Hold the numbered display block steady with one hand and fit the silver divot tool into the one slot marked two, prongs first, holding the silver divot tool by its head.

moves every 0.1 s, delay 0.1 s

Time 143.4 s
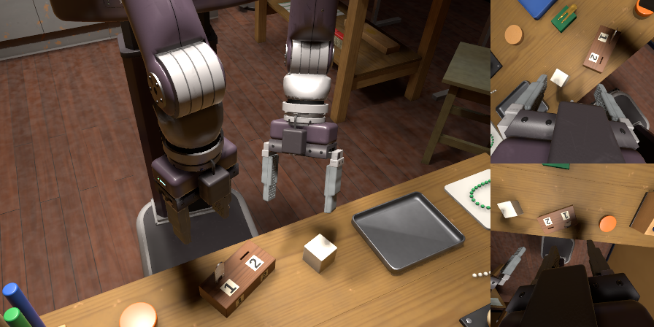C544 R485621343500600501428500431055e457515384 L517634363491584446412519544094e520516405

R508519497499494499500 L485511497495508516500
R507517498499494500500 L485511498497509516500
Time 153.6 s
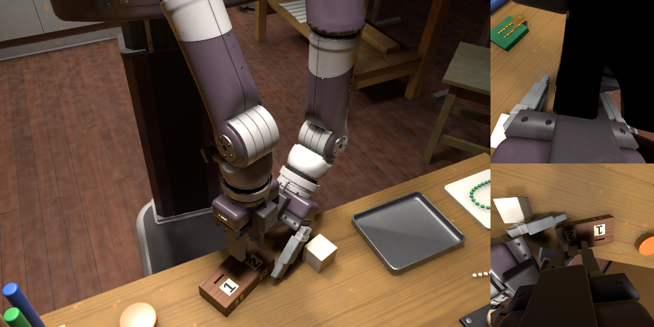C544 R498644353500600500434500425034e467534387 L502655353453571447425499566086e525547399

R498467500500500500513 L503493505
R496461499 L507486509
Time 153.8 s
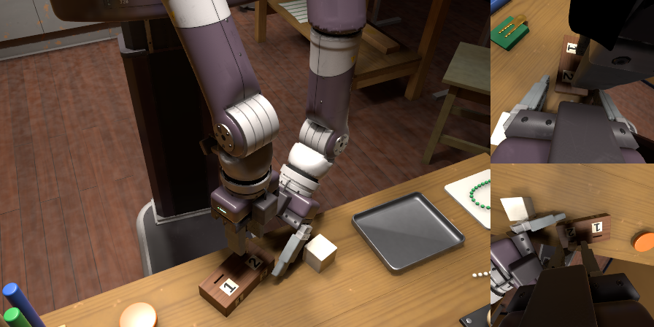C544 R498637353500600500434500425034e467527388 L502654354453571447425499566086e526545400

R494461498500500500516 L511478514
R494468498 L512473515
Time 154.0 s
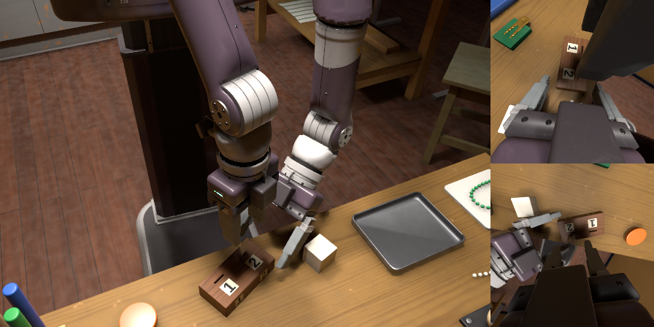C544 R497628353501600500434500425050e465520389 L505649357453571447425500566086e528540401

R495478498 L510472514
R497488499 L507476510
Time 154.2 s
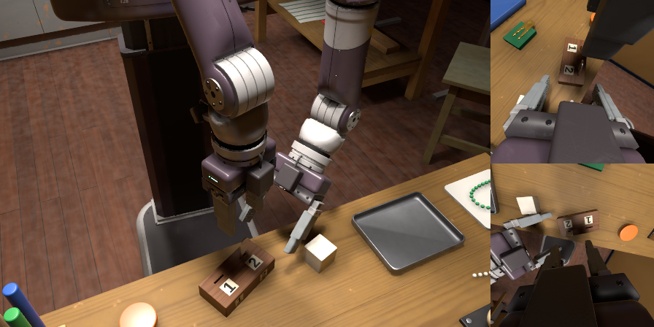C544 R496623352501600500434500425050e464516389 L508643360454571447425500566086e531534402

L504484506
R499499500 L501491503
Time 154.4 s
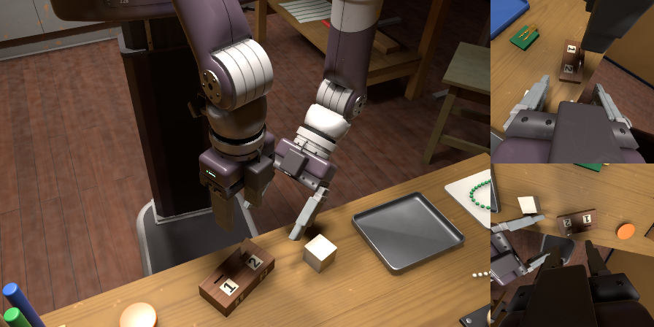C544 R496622352500600500434500425050e463516389 L509640362453571447425500566086e532530403

hold
hold
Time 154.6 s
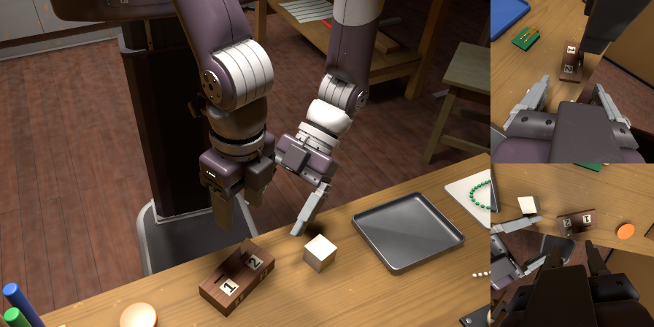C544 R496622352500600500434500425050e463516389 L509639362453571447425500566086e532529403

hold
hold
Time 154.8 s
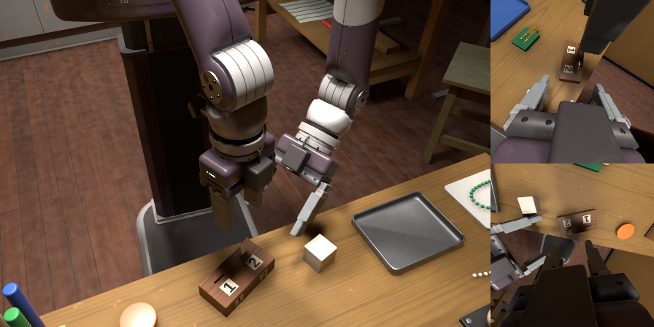C544 R496622352500600500434500425050e463516389 L509639362453571447425499566086e532529403

hold
hold
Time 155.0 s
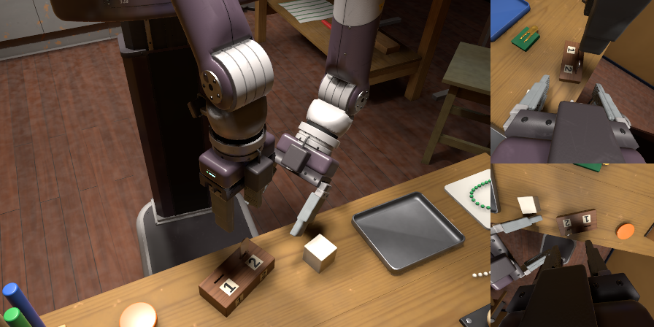C544 R496622352500600500434500425050e463516389 L509639362453571447425499566086e532529403

hold
hold
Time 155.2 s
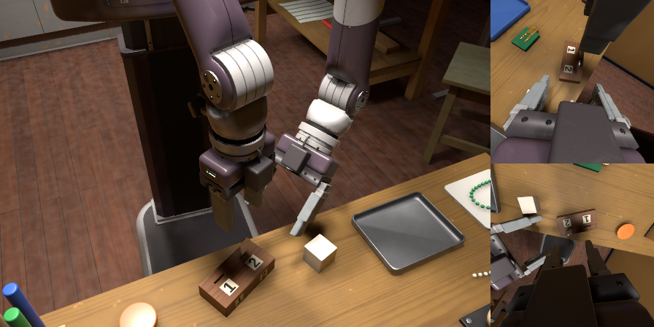C544 R496622352500600500434500425050e463516389 L509639362453571447425499566086e532529403

hold
hold
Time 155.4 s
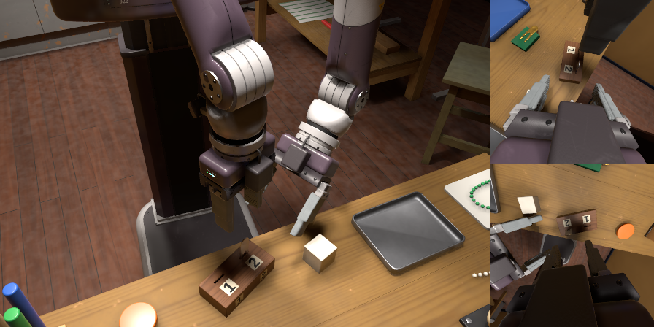C544 R496622352500600500434500425050e463516389 L509639362453571447425499566086e532529403

done
